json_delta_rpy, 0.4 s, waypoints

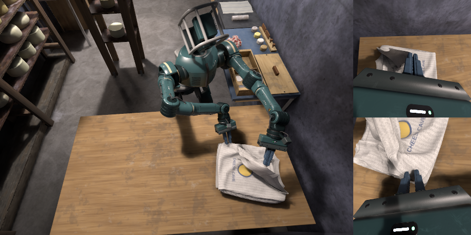R 529 -71 93, 64 -7 -76, -10 -99 0, 13. L 736 -48 250, 56 -50 -66, -66 -75 0, 2. Base. Camera 786 -506 1060, -48 21 -85, 45 89 -3

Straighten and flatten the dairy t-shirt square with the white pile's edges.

{"right": {"position": {"x": 7.7, "y": -2.5, "z": -25.9}}, "left": {"position": {"x": 0.0, "y": 0.0, "z": -0.1}, "grip": 0.00}, "base": {"forward": -0.1, "left": 0.1, "turn_left": 0.0}}
